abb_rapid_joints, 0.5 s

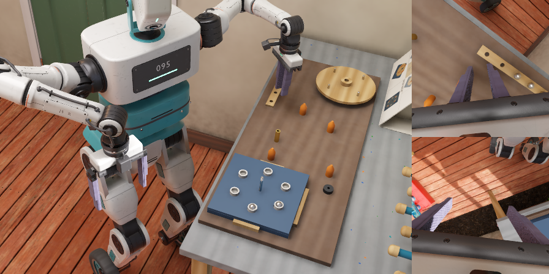R joints -22 128 28 125 120 -71 47, 350 -280 180, 0 0 -100, 0 100 0, 128. L joints 104 124 -97 133 -92 99 -96, 196 476 95, 0 -1 -100, -96 27 -1, 32. Torso joints 362. Base. Camera 1240 -733 1312, -56 47 -68, 61 79 4
T_ROB_R: MoveAbsJ [-22.1,128.1,28.4,125.3,120.2,-71.5,47.0], vmax, fine, tool0;
T_ROB_R: g_MoveTo 128.0;
T_ROB_L: MoveAbsJ [104.3,123.6,-96.7,133.2,-91.5,98.9,-96.0], vmax, fine, tool0;
T_ROB_L: g_MoveTo 32.3;
Set_torso [362.2];
Set_base [0.0,0.0,0.0];

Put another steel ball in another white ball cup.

T_ROB_R: MoveAbsJ [-22.1,128.2,28.5,125.1,120.4,-71.6,46.9], vmax, fine, tool0;
T_ROB_L: MoveAbsJ [96.7,138.0,-94.5,124.3,-93.8,93.1,-119.5], vmax, fine, tool0;
Set_torso [361.4];
Set_base [-0.1,0.0,0.0];
